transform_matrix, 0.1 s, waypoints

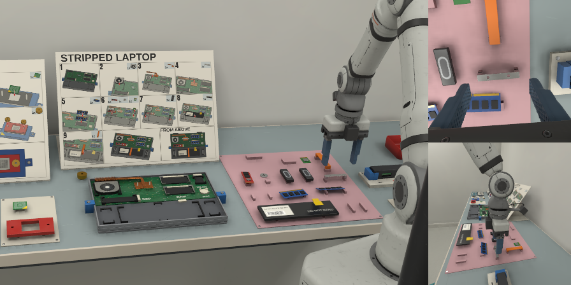R 507 -182 64, 0 0 -100, -26 -97 0, 70. Base. Camera -715 975 923, 75 -47 -46, -49 -87 8
matrix: 0.966 -0.259 0.000 0.507 -0.259 -0.966 0.002 -0.182 0.000 -0.001 -1.000 0.064; gripper: 0.070
base: 0.000 0.000 0.000

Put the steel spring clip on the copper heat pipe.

matrix: 0.969 -0.247 -0.002 0.507 -0.247 -0.969 0.002 -0.182 -0.003 -0.002 -1.000 0.039
